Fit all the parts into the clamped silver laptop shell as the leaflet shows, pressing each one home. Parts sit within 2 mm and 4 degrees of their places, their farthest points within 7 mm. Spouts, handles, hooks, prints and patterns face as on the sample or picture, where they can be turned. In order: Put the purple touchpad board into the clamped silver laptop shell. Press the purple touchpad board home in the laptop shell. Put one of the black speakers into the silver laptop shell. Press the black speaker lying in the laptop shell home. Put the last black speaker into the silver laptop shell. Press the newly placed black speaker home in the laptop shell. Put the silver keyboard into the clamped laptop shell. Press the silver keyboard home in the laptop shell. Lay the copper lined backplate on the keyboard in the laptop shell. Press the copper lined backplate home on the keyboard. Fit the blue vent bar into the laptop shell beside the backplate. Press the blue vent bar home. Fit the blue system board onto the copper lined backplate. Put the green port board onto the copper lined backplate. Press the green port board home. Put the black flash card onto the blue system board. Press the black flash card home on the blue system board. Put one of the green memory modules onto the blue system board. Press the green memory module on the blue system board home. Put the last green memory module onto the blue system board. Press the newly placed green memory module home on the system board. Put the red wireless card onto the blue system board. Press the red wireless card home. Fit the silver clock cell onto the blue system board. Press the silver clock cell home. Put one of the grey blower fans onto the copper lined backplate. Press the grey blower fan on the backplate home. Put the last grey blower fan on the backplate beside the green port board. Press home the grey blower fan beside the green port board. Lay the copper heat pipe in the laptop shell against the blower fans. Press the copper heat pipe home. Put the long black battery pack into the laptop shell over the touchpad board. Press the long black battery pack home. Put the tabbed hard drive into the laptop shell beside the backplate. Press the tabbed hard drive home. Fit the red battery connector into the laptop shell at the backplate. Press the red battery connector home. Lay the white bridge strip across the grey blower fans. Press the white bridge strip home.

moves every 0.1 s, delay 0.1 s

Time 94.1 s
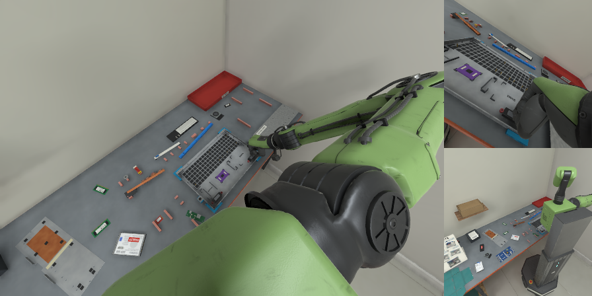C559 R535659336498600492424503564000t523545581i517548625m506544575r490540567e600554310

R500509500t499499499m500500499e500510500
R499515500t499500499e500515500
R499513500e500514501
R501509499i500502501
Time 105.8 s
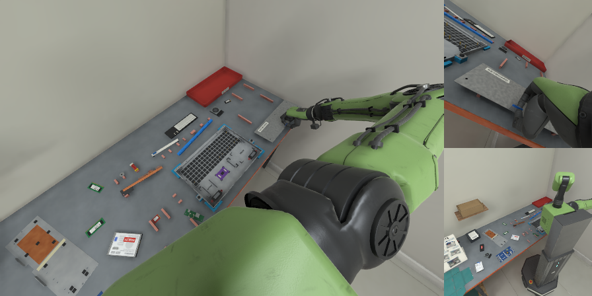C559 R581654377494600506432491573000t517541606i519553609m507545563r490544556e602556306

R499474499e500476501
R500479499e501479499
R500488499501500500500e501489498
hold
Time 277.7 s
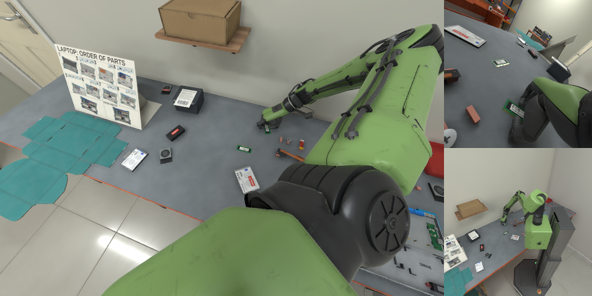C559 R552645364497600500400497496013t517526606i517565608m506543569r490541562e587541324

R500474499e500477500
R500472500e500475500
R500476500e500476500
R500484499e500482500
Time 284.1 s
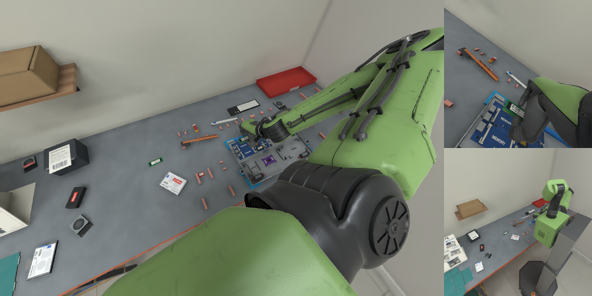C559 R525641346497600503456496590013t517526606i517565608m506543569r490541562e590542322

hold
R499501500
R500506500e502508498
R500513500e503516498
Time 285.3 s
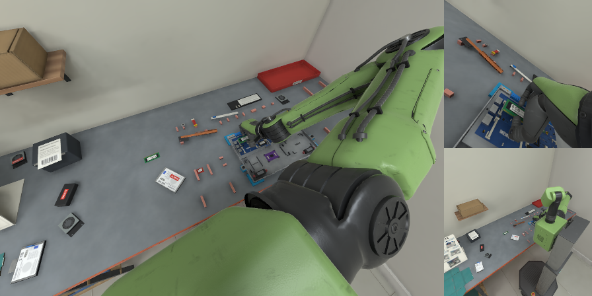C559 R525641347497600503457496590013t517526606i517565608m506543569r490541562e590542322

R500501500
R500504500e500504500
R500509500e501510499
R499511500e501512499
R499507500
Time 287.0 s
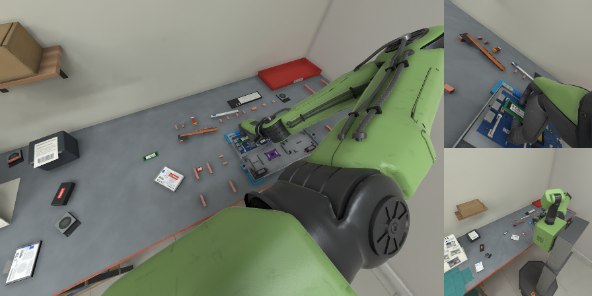C559 R525641347497600503457496590020t516522607i517572608m506543572r490541564e589541322

Ri500500499
Rr500500501
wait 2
R500498500
R500492500m500500501e502494498
R500485500e502487499
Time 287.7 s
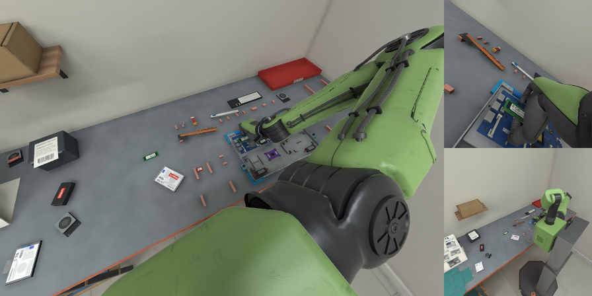C559 R525641347497600503457496590021t517522606i517572607m506543574r490540566e589541322

R500483500e501484499
R500487500e501487499
R500494500
hold
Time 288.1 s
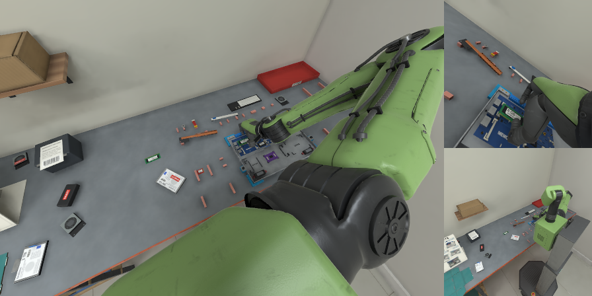C559 R525641347497600503456496590021t517522606i517572607m506543575r490540566e590542322

hold
hold
hold
Rt508505502i499506504m500500503r500500501
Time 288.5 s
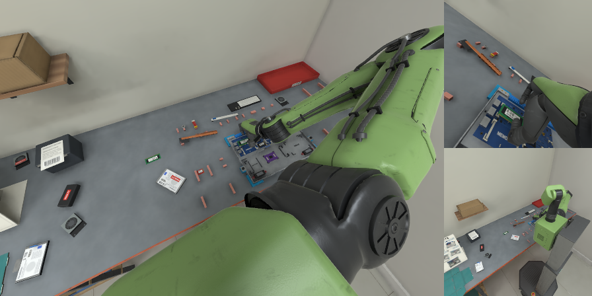C559 R525641347497600503457496590021t517522606i517572607m506543575r490540566e589541322

Rt532521502i500526509m499506524r500499513
Rt547541493i504552502m497543550r497517542
Rt542556478i506560487m497596533r494565551
Rt515559468i508539486m497602501r493597523
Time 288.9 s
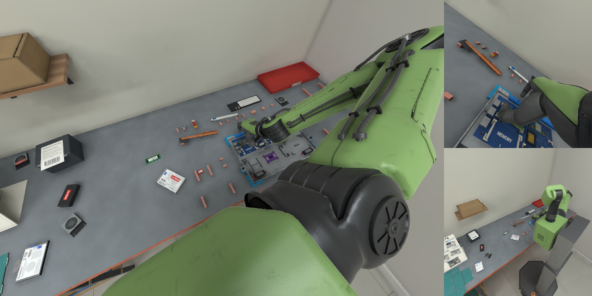C559 R525641347497600503457496590030t565558602i519622612m502584626r487557609e589541322

Rt492546471i507518488m502568477r495588488
Rt492523482i505506495m502515490r499538484
Rt494507495i500496504r500510492
Rt498489509i493469522m500465519r501485510
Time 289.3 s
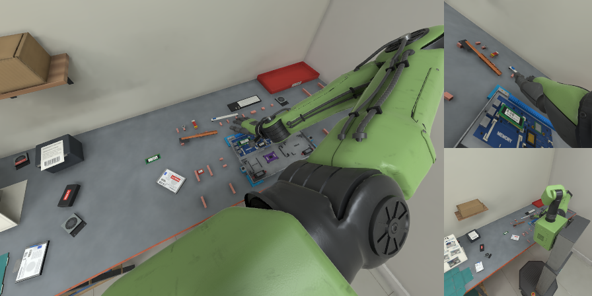C559 R525641347497600503457496590027t562601573i526640601m504646609r483638604e589541322

Rt490474515i490436528m500419506r503442515
Rt478461512i494420517m502406472r506408487
Rt466455498i499438503m503434454r506422455
Rt471467493i502465496m502476463r504461450
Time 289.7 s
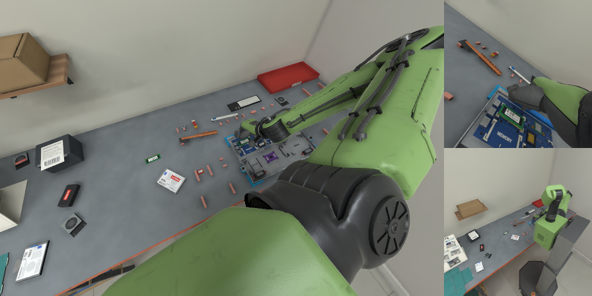C559 R525641347497600503457496590000t539564588i516560627m505548593r489548596e589541322

Rt484482494i501489497
Rt494494497i500497499m500499493r500499491
Rt499498499i499501500m500500495r500500497
R500503500t498498499i500497499e501504499
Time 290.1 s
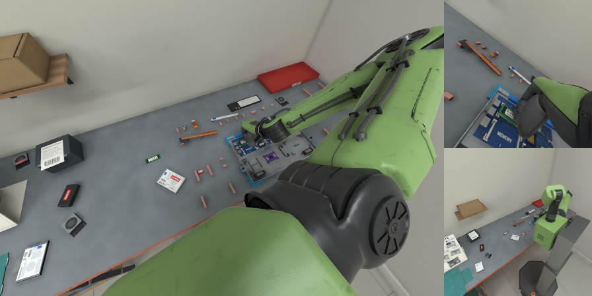C559 R525641347497600503457496590000t523546581i517549625m506544576r490540567e589541322

R500509500t498498499e501510499
R500513500e501514499
R499512500i500499500e500512500
Re502509499
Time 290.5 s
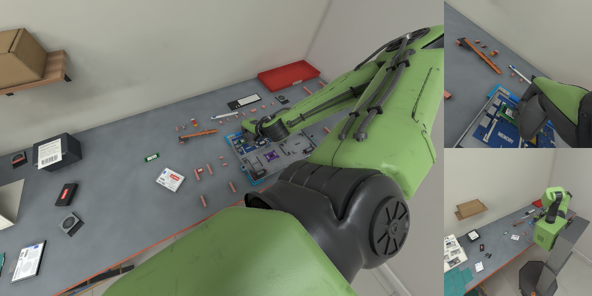C559 R524639349497600505457494590000t521544581i518541622m506544574r490541567e588540324

R502509495i499505502
R499502502500500500500
Ri498511504
Ri498512504
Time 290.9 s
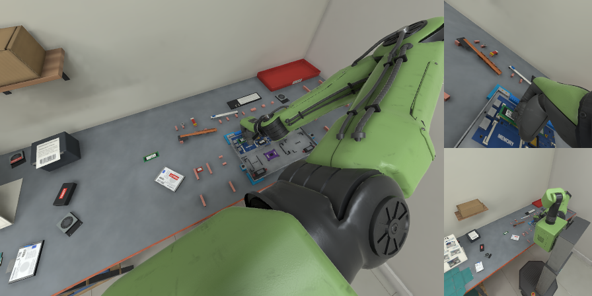C559 R523639349497600506457494590000t521542581i519539621m506544574r490541567e587539324

Ri498514505
Ri497515505
Ri497516505
R500503502i497517505
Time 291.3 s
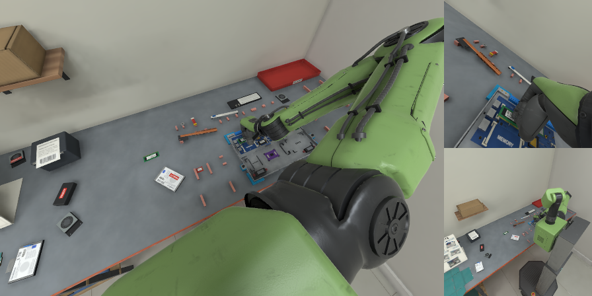C559 R523639349497600506457494590000t521543581i519540621m506544574r490541567e587539324

R500504502i497518506
Ri497520506
Ri497521506
Ri496522506
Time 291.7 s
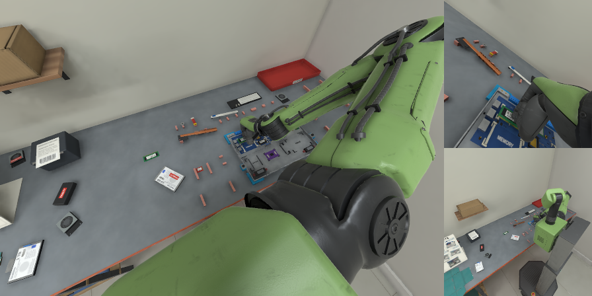C559 R523638349497600506457493590000t521543581i519539621m506544574r490541567e586539325

Ri496523507
Ri496525507
Ri496526507
Ri496523507
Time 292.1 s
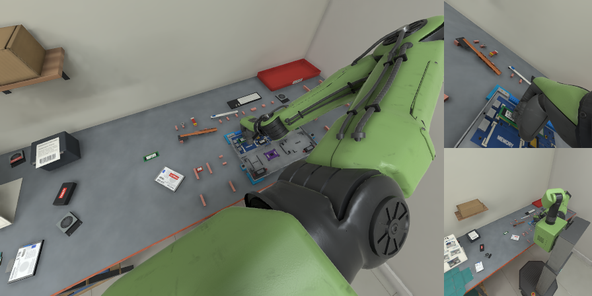C559 R523638349497600506457494590000t521543581i519540621m506544574r490541567e586539325

R502503501i496526507
Ri496527507
R503503502500501500500i496528507
Ri495529507
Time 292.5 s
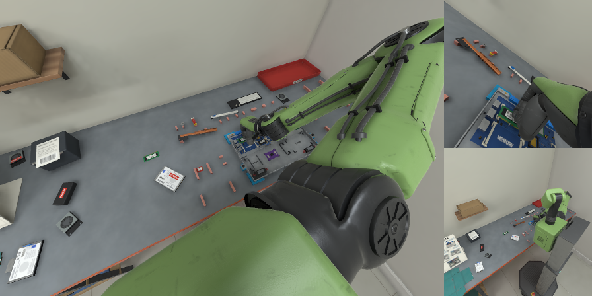C559 R523638349497600506458493590000t521544580i518542621m506544574r490541567e587540324

R503503503
Ri495528508
R503503504i496525508
Ri496524507
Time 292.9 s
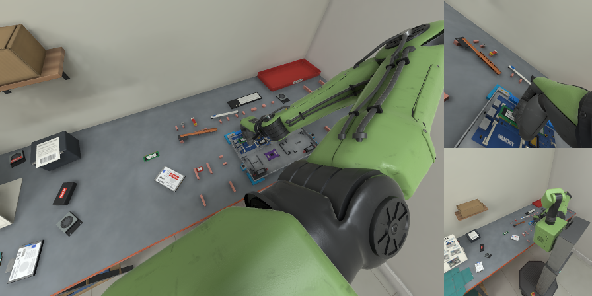C559 R524638349497600506458493590000t521544580i518543622m506544574r490541567e588540324

Ri497521506
R503504504500500499500i497520506
R503507504i497522506e504507497
R503510504e505511496
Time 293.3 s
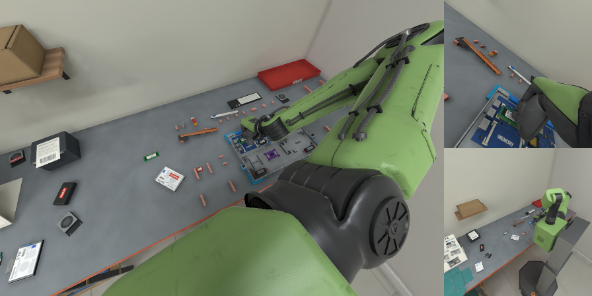C559 R524638349498600507458493590000t521544580i519541622m506544574r490541567e588540324

R503512503i496526506e505513496
R504512501i495528507
R499502504499500500500
R500502503i495528508
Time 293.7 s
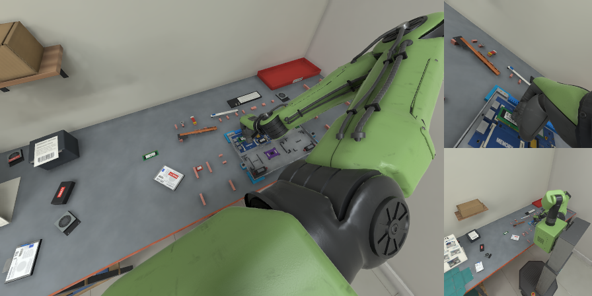C559 R523637351498600508458492590000t521543581i519537620m506544574r490541567e585538326

Ri495529508
R500502502i495530508
Ri495531508
R500501503i495532508
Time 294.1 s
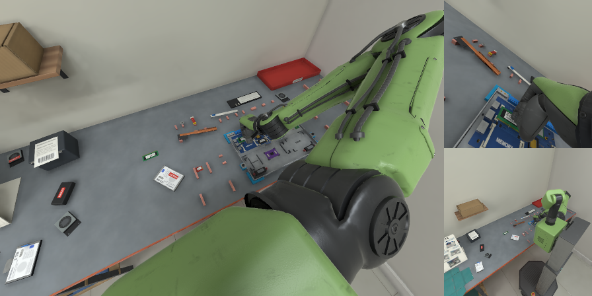C559 R522637351498600507458492590000t521543581i519537620m506544574r490541567e584537326

R500497503i495533508e507500495
R500489503i495534508e507492495
R500479503i495532506e506484495
R501471501i500498500e505479496
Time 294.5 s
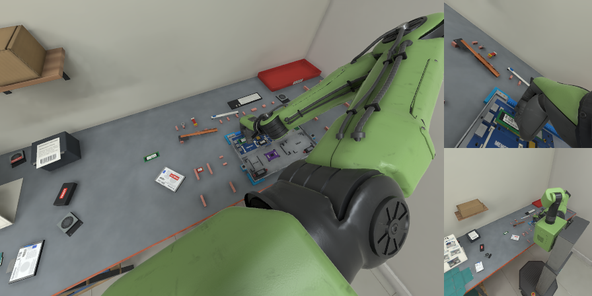C559 R523638350498600507458493590000t521544580i515566628m506544574r490541567e587538323

R503468499i502486497e505478496
R503471499i502484497e504479497
R502474500499500500500i502490498e503478498
R501474500e501477499
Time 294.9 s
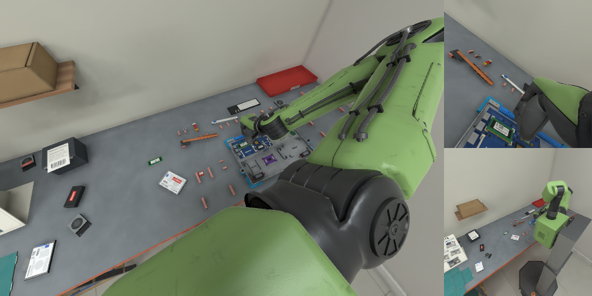C559 R523637350498600509459491591000t521544580i517550625m506544574r490541567e587540323

R501476500e499476501
R501483500e497477502
R501492500e497487502
Re499496501
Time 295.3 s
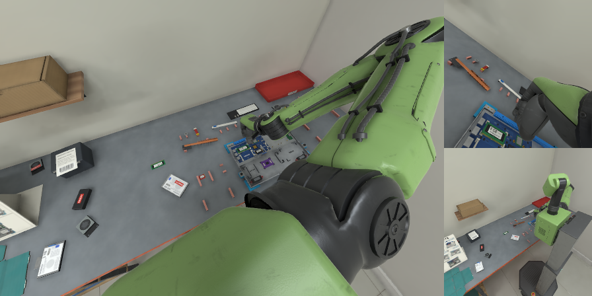C559 R523637350498600508458492591000t521544580i518548625m506544574r490541567e587540324

hold
hold
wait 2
Rt500501508i499508503
Rt498492529i497527504
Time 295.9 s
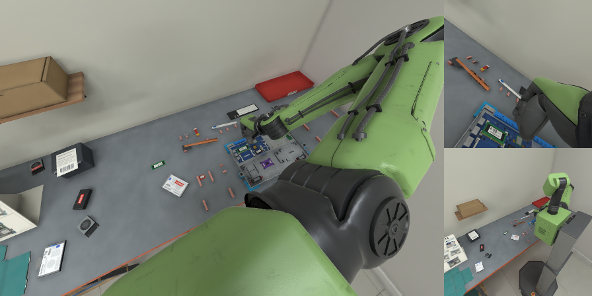C559 R523638350498600508458492591000t521544581i518548625m506544574r490541567e587539324

Rt495468542i497545501
Rt495449534i499543499
Rt496454515i500535495
Rt498471500
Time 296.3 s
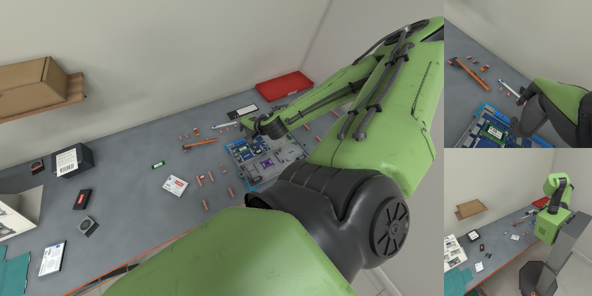C559 R523638350498600508458492591046t516507626i515591628m506544574r490541567e587539324

hold
Rt500495499
hold
Ri500503499
R503502497499501500500t500507502i500492501
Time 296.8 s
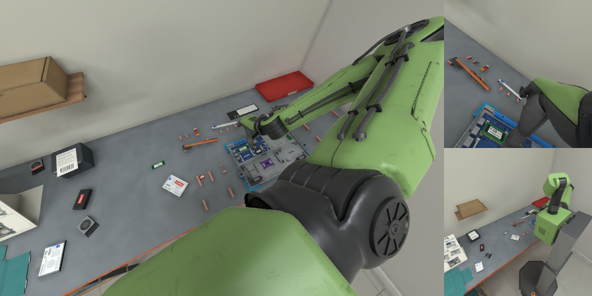C559 R523638350498600508458492591070t515488623i515603625m506544574r490541567e587539324

R509507492498505500500t500511502i500488501
R517513486498509501500t500514501i500489500
R523517481498513501500t500511498
R526518479498515500500t500508494i500493489
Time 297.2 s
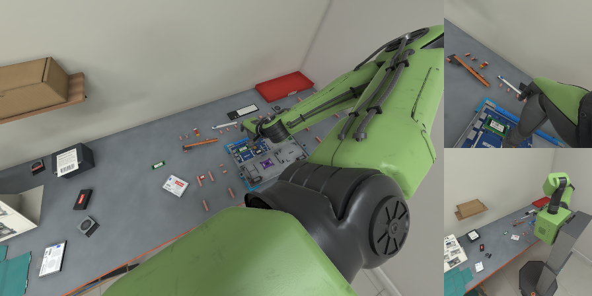C559 R528642346497600505466494594051t515501625i515590626m506544574r490541567e595547317

R526516481499516499500t500509488i501489482
R523513485500516499500t501511484i501489484
R521510488501516499500t501511487i501491491
R520509490501515499500t499504497i500498499r500500499
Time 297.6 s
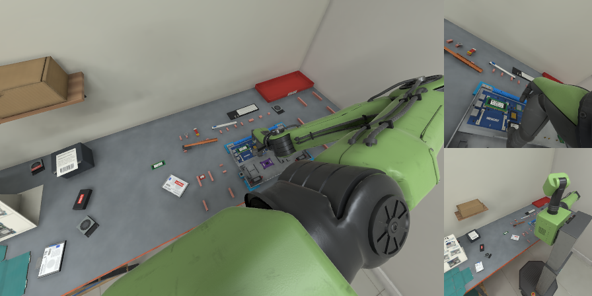C559 R538647339499600505488495599032t516514611i516577609m506544574r490541567e604561303

R518509492501515499500t500509497i501491497m500500498r500500497
R514508495501515498500t500503499i500499500m500499500r500499500
R510507497501515498500t500504498i501493498m500500499r500500499
R506506499501514499500t500498499i499502501m500500501r500500501
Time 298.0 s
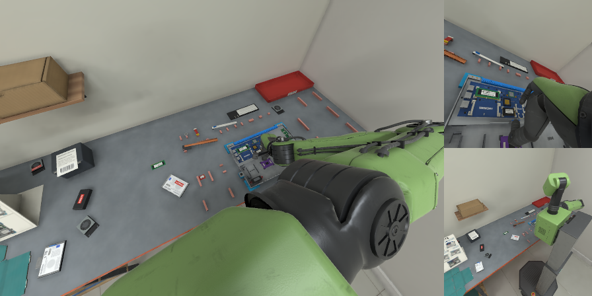C559 R545650337501600506507494600021t516521607i517571607m506544573r490540565e608572291

R501505502500513500500t501499499
R496505504499513500500
R490504506498512501500i500502500
R486503507498510502500
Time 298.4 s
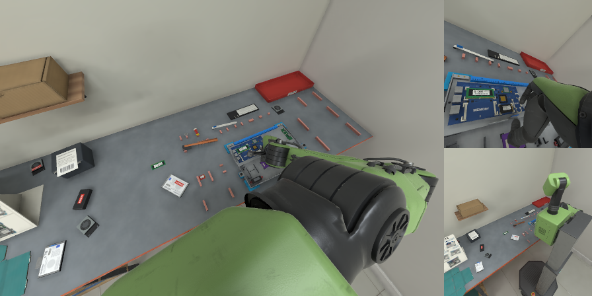C559 R545653337503600505528494596023t517520606i517573608m506544574r490540566e600597275

R485501507498507502500t499500500
R488500506498504501500
R493500503
R498500501
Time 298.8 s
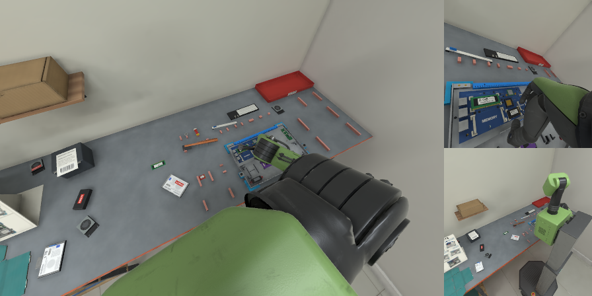C559 R540654339501600502537497593023t516520606i517573607m506544574r490540566e592609273

hold
hold
B500500503
B499500512
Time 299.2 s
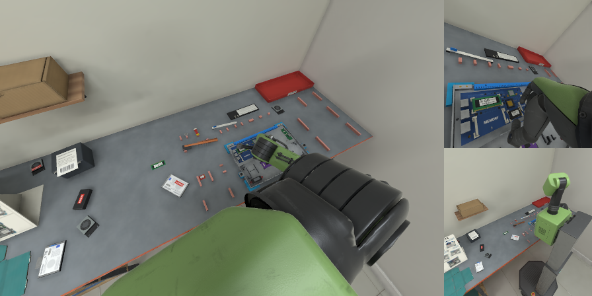C559 R539654339501600502536497593023t516520606i517573607m506544574r490540566e592609273

B497500527
B495500543
R499499500 B494500557
B493500567
